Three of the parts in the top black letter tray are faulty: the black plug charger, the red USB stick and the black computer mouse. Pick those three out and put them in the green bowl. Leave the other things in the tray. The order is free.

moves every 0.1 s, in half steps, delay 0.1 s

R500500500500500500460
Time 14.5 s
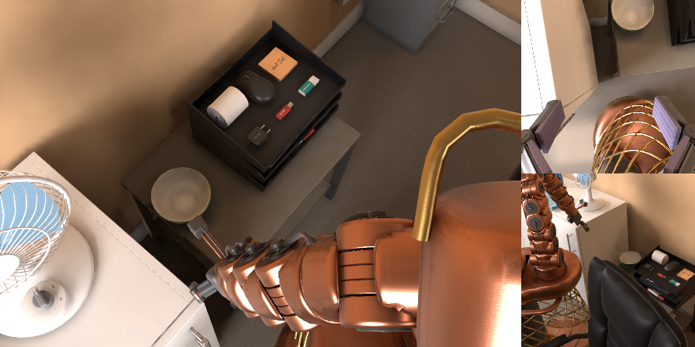C566 R489729315474591531571497570096e531618284

R503500503500504500460
R503498508502508501460
R505496524505516504460
R512494544508524506460e496504498
R518490566510530506468
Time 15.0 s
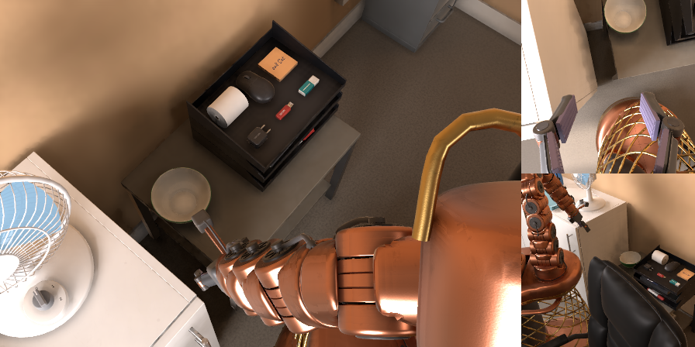C566 R490728318475590536577496563067e531618283

R521488585510534506500
R524486594510536506500
R525484601512536507500
R526484604513536505500
R527484607513536505500
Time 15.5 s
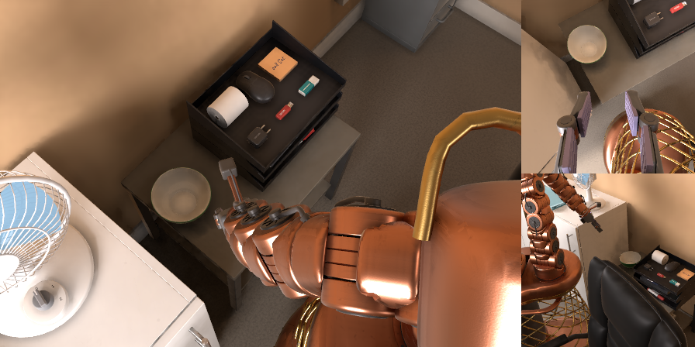C566 R497725345486585551595496532040e528620290

R527482608516536504500
R527480608516534504500
R527484607516534502500
R529484607514534502500
R526484606514534502500
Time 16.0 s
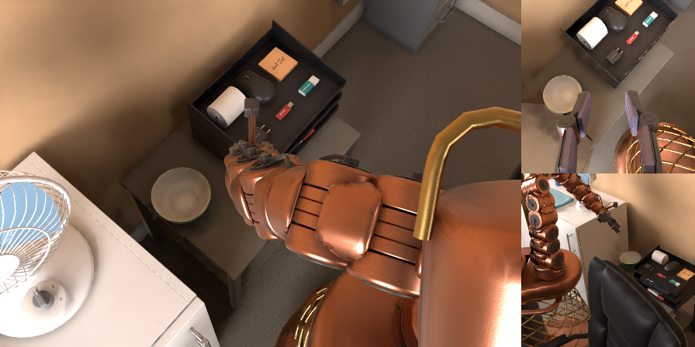C566 R503721371501578562600496503040e522622300

R529482607517534501500
R527482607517534501500
R528484605515534500500
R528482605516534498500
R527484602517534496500
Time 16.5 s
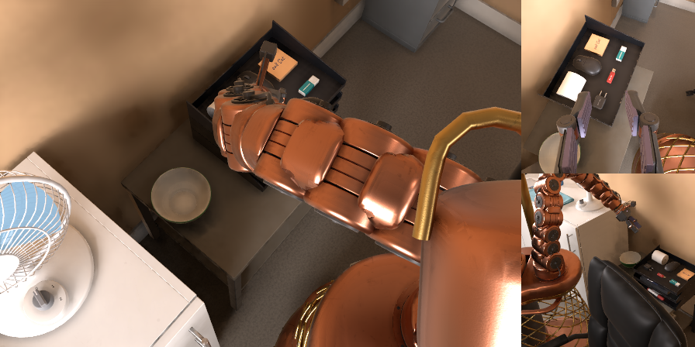C566 R512716403525570566594498467040e515628324

R524486599517534496500
R523486590517534496500
R520490573515530495500
R515492554513524495500
R508494534510518496500
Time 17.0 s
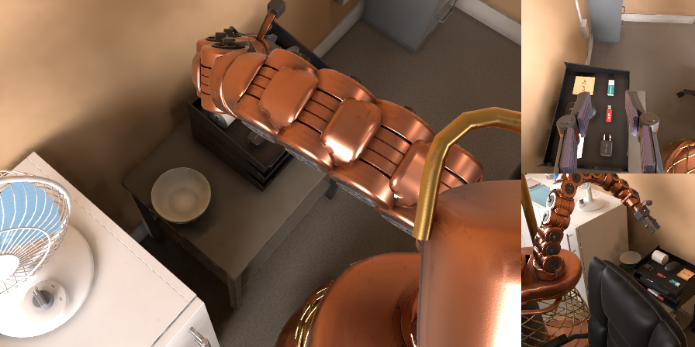C566 R517713424547562563581499441040e510636344

R505496515506512496500
R500498506504506500500
hold
hold
hold
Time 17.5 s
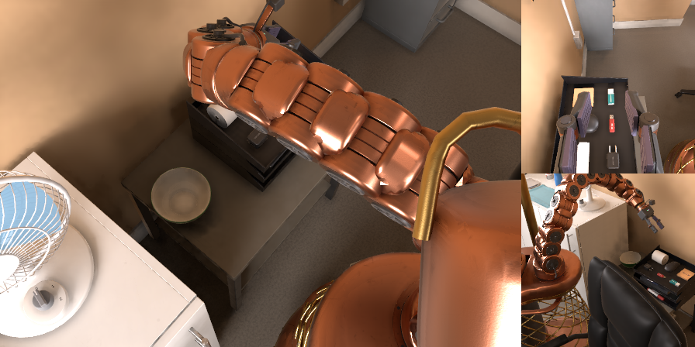C566 R518712426551559562577500436040e508638346

hold
R500506500e499506502
R500514500e499514502
R500524500e501524503
R502532501e501532503
R500540500e499540502
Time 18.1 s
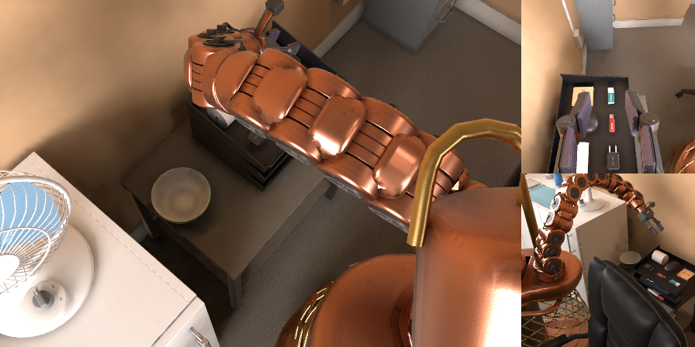C566 R518717426551559562577500436040e508643346

R500546500e497544501
R501546498e497544501
R503538499e499536502
R500532500e501532503
R500534500e501536503
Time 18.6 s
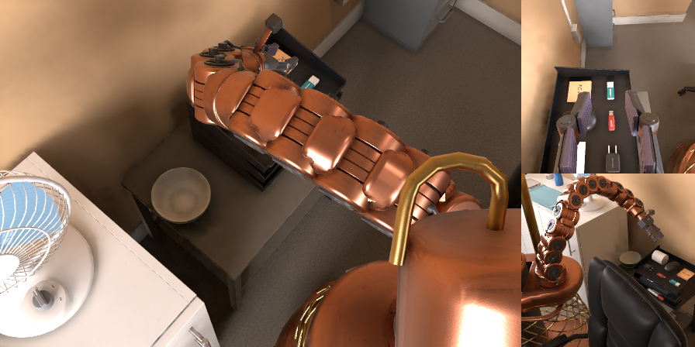C566 R518727426551559562577500436040e508652346

R500536500e500538500
R502534501e501536503
R500532500e501532503
R500532500e501534503
R500536500e499536502
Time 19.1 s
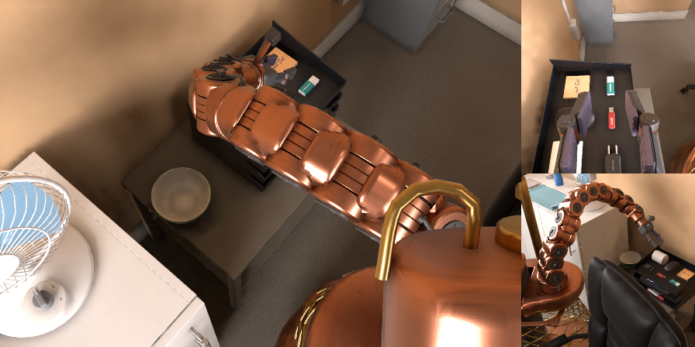C566 R518737426551559562577500436040e508661346

R502534501e501534503
R500534500e501536503
R500536500e500538500
R500534500e501536503
R501538498e501538503
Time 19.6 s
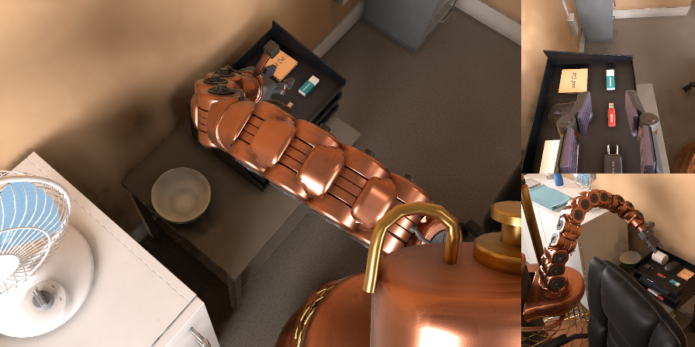C566 R518746427551559562577500436040e508671346

R501540498e501540503
R502542501e499542502
R500536500e499536502
R500534500e501534503
R500536500e502536501
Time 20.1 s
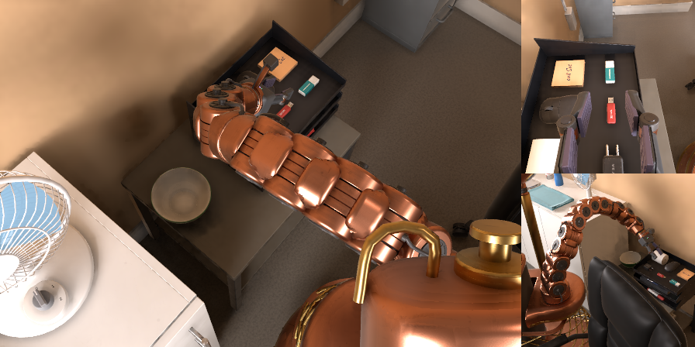C566 R518757426551559562577500436040e508681347

R500538500e500540500
R500538500e500540500
R500538500e501538503
R503540499e502540501
R501542498e500542500
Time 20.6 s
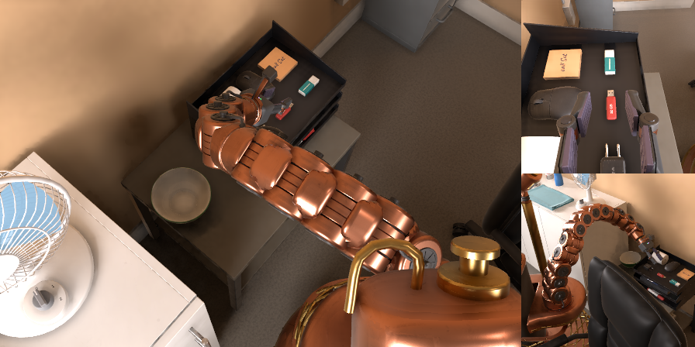C566 R518767426551559562577500436040e508691347

R500540500e499542502
R500536500e499538502
R500528500e502530501
R500518500e504522502
R500508500
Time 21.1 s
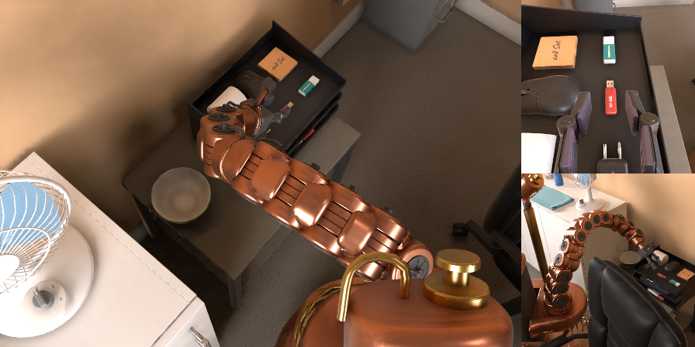C566 R518776426551559562577500436040e508701346

hold
hold
hold
hold
R507510503
R512520507
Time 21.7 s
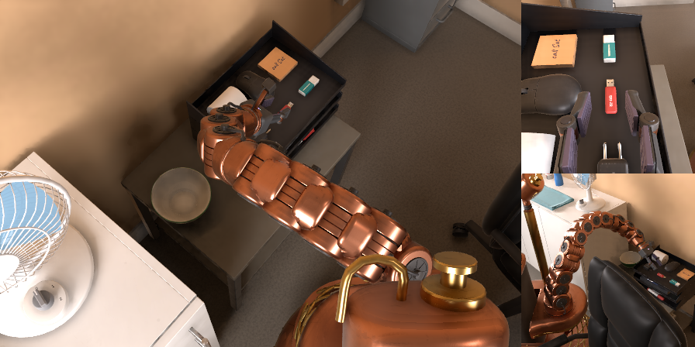C566 R518777426551559562577500436040e508703346

R518532514499500497500
R519538517
R517536518500500500500
R512528514
R507520509
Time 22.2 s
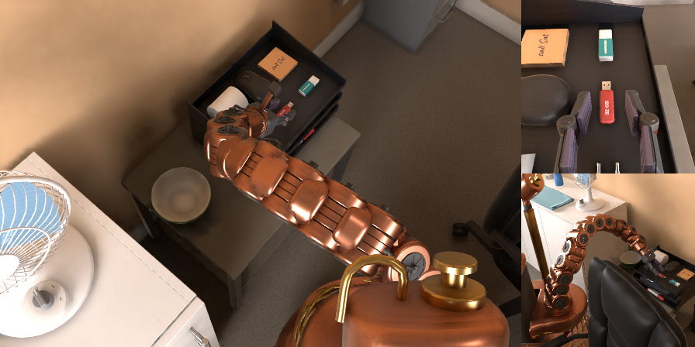C566 R522785430552559562577499436040e508708351

R504512506
hold
R502502501
hold
hold
R500502500500500500468
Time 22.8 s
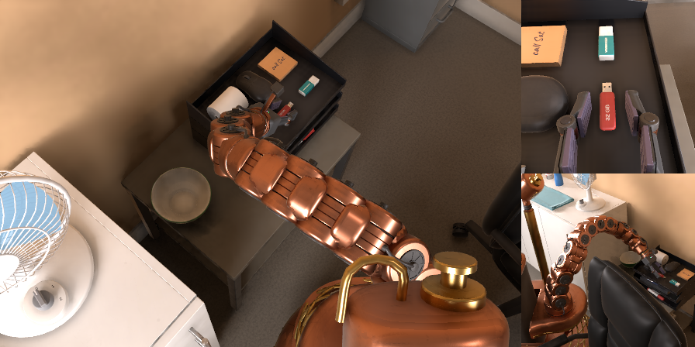C566 R523788431552559562577500436040e509710352

hold
hold
hold
hold
hold
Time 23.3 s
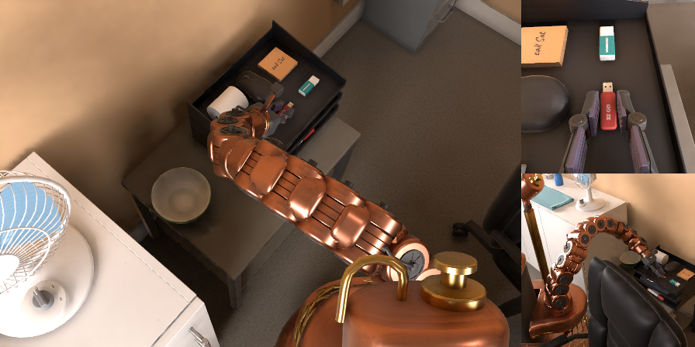C566 R523788431552559562577500436017e509710352

hold
hold
R503494499
R501480498498496499500
R492458494497490501500
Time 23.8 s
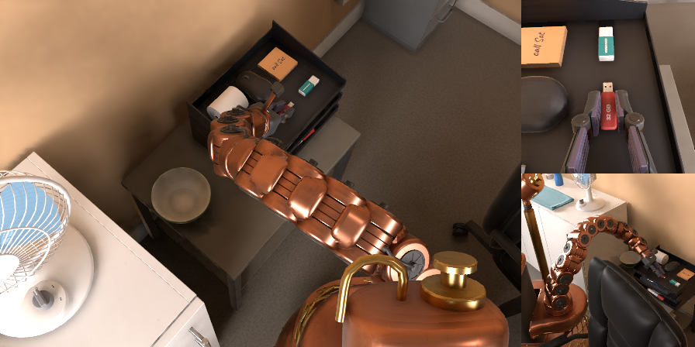C566 R523787431552559562577500436017e509710352

R480436485497482503500
R463426474496474505500
R451436462494468504500
R442448452492466503500
R434462449490464502500
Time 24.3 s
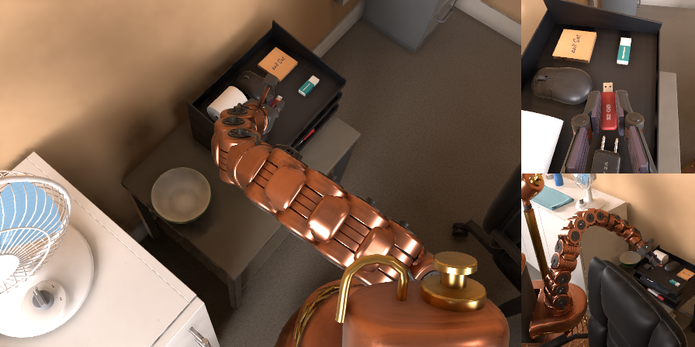C566 R514771424535562570589500455017e514696340

R432474446490464502500
R432488444490464502500
R428496444490464502500
R426502443490464502500
R427512442490464502500
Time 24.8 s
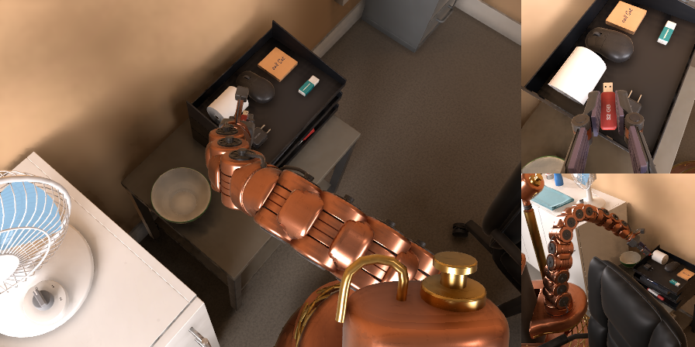C566 R496766409510568572599499487017e517686326

R429522442491464501500
R430530443489464500500
R429536442489462500500
R430544443490462498500
R433556446490462498500
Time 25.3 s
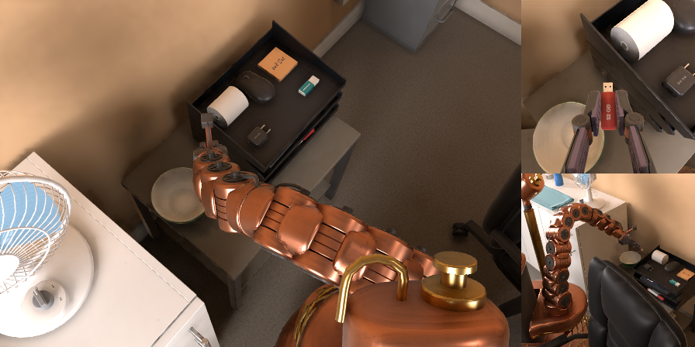C566 R475774392485574566597499524017e515687319

R440570451490464498500
R448580457492466499500
R463580465492472499500
R479574478494478500500
R489560489496484500500
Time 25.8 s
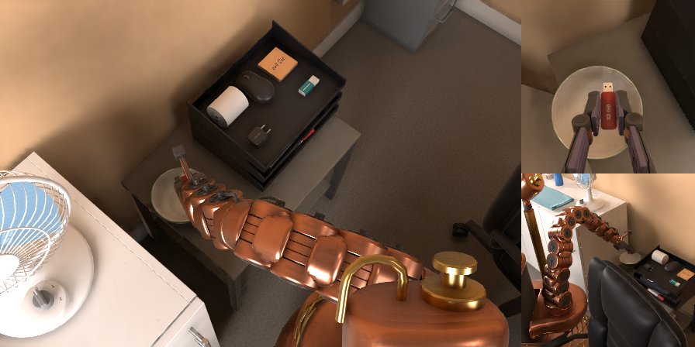C566 R463791382471578556588499547017e509695318

R497544497496490500500
R498524499
R500510500
hold
hold
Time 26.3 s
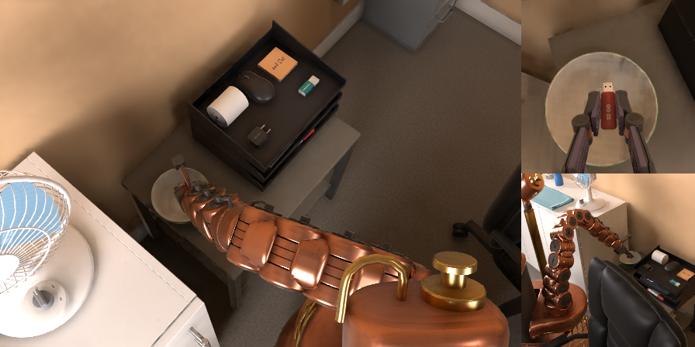C566 R462799381468579552585500553017e505702319

hold
R499506502498500499500
R500516504497500497500
R500532504495500496500
R501542503495500496500
R502544501494498498500
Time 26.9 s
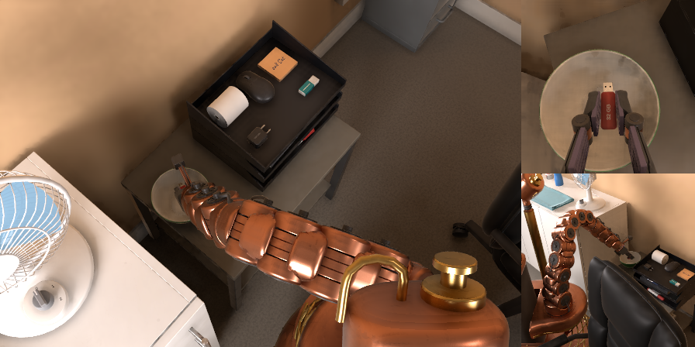C566 R462803382469581550585499553017e504704322

R502540501496498498500
R502532501498500499500
R500524500
R500516500
R500510500
